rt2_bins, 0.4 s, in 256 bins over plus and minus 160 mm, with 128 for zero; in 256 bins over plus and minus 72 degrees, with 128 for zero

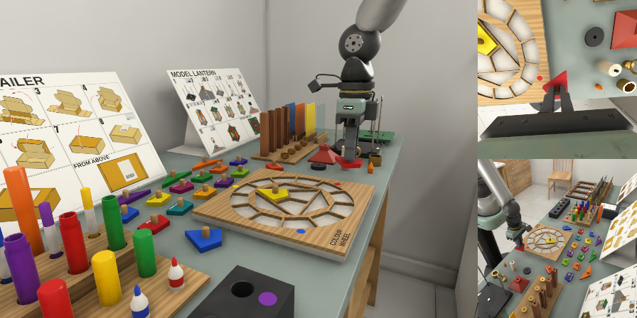R 402 -165 856, 0 0 -100, -1 -100 0, 11. Base. Camera 284 486 1040, 50 -81 -29, -86 -52 -3

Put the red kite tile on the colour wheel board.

0 151 174 130 128 128 54 255 128 128 128
